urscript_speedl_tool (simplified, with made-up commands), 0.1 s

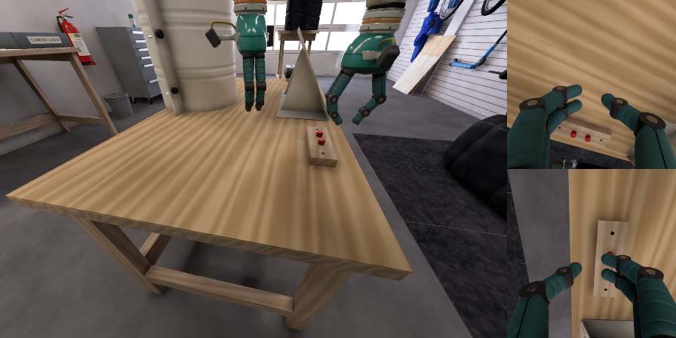R 213 141 374, -1 100 -3, -100 -1 9, 26, tips 0 -22 146, 12 21 146, -12 21 146. L -3 115 404, 1 100 0, -15 0 99, 25, tips 0 22 145, 12 -21 146, -12 -20 146. Base. Head 26 38. Camera 860, 0 61 79, 100 0 0

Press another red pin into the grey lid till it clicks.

right: speedl(in_tool([-0.044, 0.087, 0.099, 0.02, -0.10, 0.47]), a=5)
right: rq_move(202)
right: set_thumb([0.000, 0.000, 0.000])
right: set_index([0.000, 0.000, 0.000])
right: set_middle([0.000, 0.000, 0.000])
left: speedl(in_tool([0.003, 0.003, 0.001, 0.00, 0.00, 0.00]), a=5)
left: rq_move(203)
left: set_thumb([0.000, 0.000, 0.000])
left: set_index([0.000, 0.000, 0.000])
left: set_middle([0.000, 0.000, 0.000])
set_base([0.000, 0.000, 0.00])
set_head([0.00, 0.00])
